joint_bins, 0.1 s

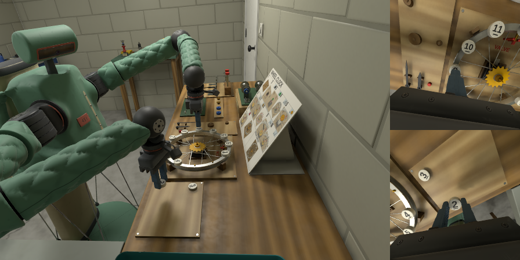R joints 106 75 -96 128 -81 94 -109, 574 -382 67, 0 0 -100, -30 -95 0, 29. L joints 111 28 -103 111 106 -81 82, 664 -24 80, 1 0 -100, 2 -100 0, 0. Torso joints 509. Base. Camera 779 -947 559, -13 87 -48, 99 10 -8

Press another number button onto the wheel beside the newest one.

131 118 123 121 129 125 120 0 128 128 128 128 128 128 128 0 129 128 128 128
